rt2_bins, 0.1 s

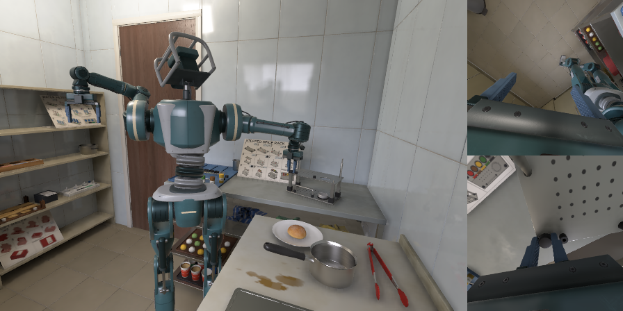R 181 -618 142, 0 0 -100, -79 -61 0, 25. L 154 472 425, 0 0 -100, 0 -100 0, 110. Base. Camera -1057 14 519, 95 -21 -22, -21 -98 3

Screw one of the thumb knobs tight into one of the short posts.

0 128 128 128 127 128 88 255 128 128 128 128 128 128 0 128 128 128
